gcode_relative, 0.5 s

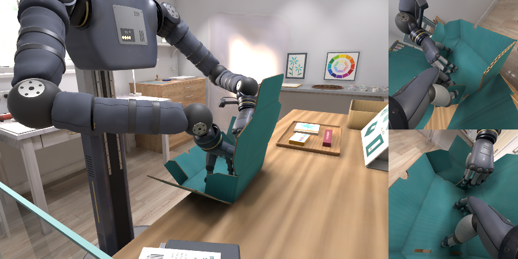R 481 -53 867, 0 0 -100, 23 97 0, 89, tips 14 -4 125, 21 98 125, 3 103 125, -13 99 122, -28 99 105. L 496 95 899, 32 1 -95, -3 100 -1, 0, tips 17 -44 122, 20 -56 126, 2 -52 124, -12 -50 120, -28 -51 110. Base. Camera 755 -585 1195, -54 79 -29, 83 56 -2

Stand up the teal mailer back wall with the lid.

T1 G91 G1 X-16.4 Y-7.7 Z58.4 A-3.5 B1.5 C-12.3 S95.8
T1 M100 (thumb) 0.1 -4.2 -0.5
T1 M100 (index) 0.0 3.1 0.0
T1 M100 (middle) 0.1 1.4 0.1
T1 M100 (ring) 0.0 2.6 0.0
T1 M100 (little) -0.1 2.3 -1.2
T2 M100 (middle) 0.6 -0.6 1.4
T2 M100 (ring) -0.3 1.1 0.8
